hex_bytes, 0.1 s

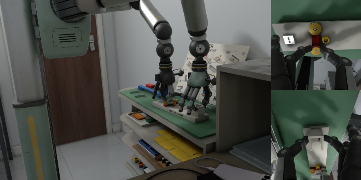R 235 353 1039, 0 100 -1, -85 -1 -53, 30, tips 0 -24 144, 23 78 145, 0 24 146, -23 78 145. L 122 370 1189, 1 100 0, 41 0 -91, 15, tips 0 18 144, 23 -88 140, 0 -15 145, -23 -89 140. Base. Camera 1203, -2 25 97, 100 6 0

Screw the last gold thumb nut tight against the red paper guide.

800800800800800800E148008008008008008008008008008008008008008008007FF8038A2FEB8008008008008008008007F380D800810806800800800
